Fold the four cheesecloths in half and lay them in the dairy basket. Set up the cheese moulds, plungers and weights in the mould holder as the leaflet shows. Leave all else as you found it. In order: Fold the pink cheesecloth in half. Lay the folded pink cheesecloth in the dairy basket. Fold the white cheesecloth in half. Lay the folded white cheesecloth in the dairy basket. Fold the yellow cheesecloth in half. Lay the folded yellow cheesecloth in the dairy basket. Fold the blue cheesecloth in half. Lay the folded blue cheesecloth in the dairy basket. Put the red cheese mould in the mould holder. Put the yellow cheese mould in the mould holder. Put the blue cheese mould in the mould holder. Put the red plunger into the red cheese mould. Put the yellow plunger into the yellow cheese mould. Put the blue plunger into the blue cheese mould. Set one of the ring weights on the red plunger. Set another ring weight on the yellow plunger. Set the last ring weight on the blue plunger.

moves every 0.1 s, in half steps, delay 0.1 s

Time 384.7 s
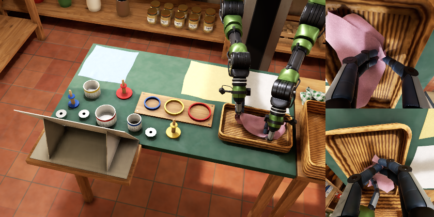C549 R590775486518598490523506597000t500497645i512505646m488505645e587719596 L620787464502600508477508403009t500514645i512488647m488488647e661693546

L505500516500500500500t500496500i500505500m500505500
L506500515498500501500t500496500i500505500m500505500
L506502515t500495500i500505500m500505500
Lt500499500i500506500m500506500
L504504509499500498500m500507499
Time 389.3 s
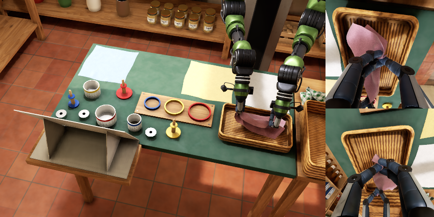C549 R588767482511599490523507597000t500497645i512505646m488505645e588717591 L624772468500600498477498403000t500506644i512498646m488504643e670710562

R498448487498502507500 L510428500491500502500
R498444487496502508500 L510428500492500503500
R499440488497500510500 L510426500492500503500
R499438488497500510500 L509426498492500503500
R499434488496500508500 L509426498491500502500
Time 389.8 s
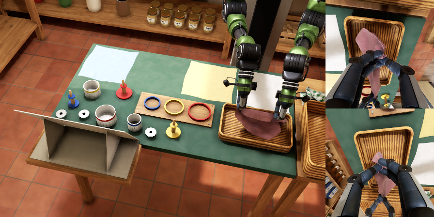C549 R588758479506599488523510597000t500497645i512505646m488505645e589715589 L625760467498600493477493403000t500506644i512498646m488504643e672712565

R497432490496500508500 L510424497491500502500
R497430490495502506500 L510426497491500502500
R498430491495502506500 L508426497493500500500
R498430491495502506500 L506430495493500500500
R498432491495500506500 L506432495493500500500
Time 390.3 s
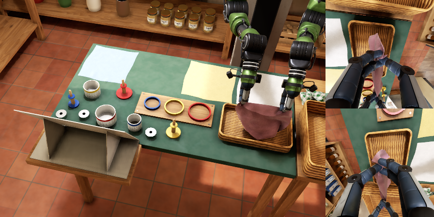C549 R587744476501599485523514596000t500497645i512505646m488505645e590713585 L627744466497599487477486404000t500506644i512498646m488504643e672713565

R498436494495500506500 L506436495494500502500
R499438496496500505500 L506440495494500502500
R499444496496500505500 L506446495494500502500
R499448496 L505452496
R499464498498500504500 L503468498
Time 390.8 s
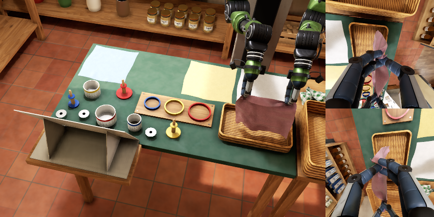C549 R587732474497598482523518596000t500497645i512505646m488505645e590711582 L628732465496598483477482404000t500506643i512498646m488504643e672712563

L503480500497500500500
R500492503498502501500 L501492502
hold
hold
R500498503500500500500
